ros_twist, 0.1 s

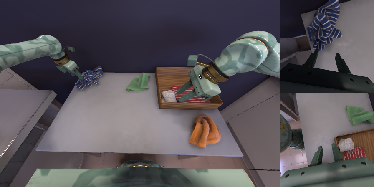R 385 -170 1028, 7 41 -91, 100 -2 6, 30. L 618 411 930, 15 0 -99, -45 -89 -7, 55. Base. Head 0 52. Camera 153 0 1337, 62 0 -79, 0 -100 0

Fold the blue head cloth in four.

right_twist: {linear: {x: 0.000, y: 0.000, z: 0.000}, angular: {x: 0.00, y: 0.00, z: 0.00}}
right_gripper: {position: 0.030}
left_twist: {linear: {x: -0.002, y: 0.046, z: -0.049}, angular: {x: 0.13, y: 0.04, z: -0.65}}
left_gripper: {position: 0.050}
cmd_vel: {linear: {x: 0.000, y: 0.000}, angular: {z: 0.00}}
head: {pan: 0.00, tilt: 0.00}
